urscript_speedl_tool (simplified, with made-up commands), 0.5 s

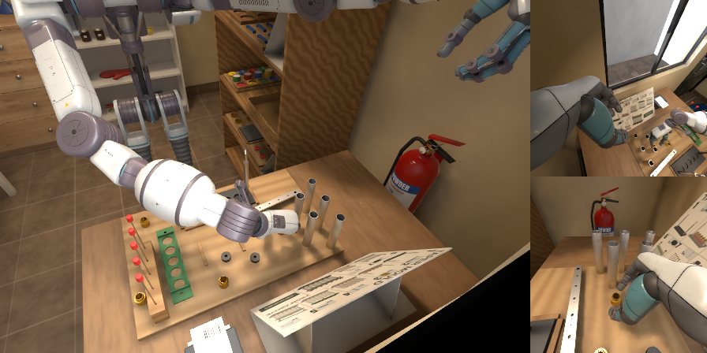R 70 736 522, -1 89 45, 100 0 3, 25, tips 21 27 153, 22 89 155, 9 54 93. L 369 210 537, -53 85 4, -21 -18 96, 42, tips 22 -27 153, 30 -89 155, 6 -89 154. Base. Camera 807, 3 71 71, 100 -4 0

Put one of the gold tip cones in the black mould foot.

right: speedl(in_tool([0.008, 0.021, 0.015, 0.01, 0.00, 0.00]), a=5)
right: rq_move(201)
right: set_thumb([0.000, 0.000, 0.000])
right: set_index([0.000, 0.000, 0.000])
right: set_middle([0.000, 0.000, 0.000])
left: speedl(in_tool([0.000, 0.000, 0.000, 0.00, 0.00, 0.00]), a=5)
left: rq_move(164)
left: set_thumb([0.000, 0.000, 0.000])
left: set_index([0.000, 0.000, 0.000])
left: set_middle([0.000, 0.000, 0.000])
set_base([0.000, 0.000, 0.000])
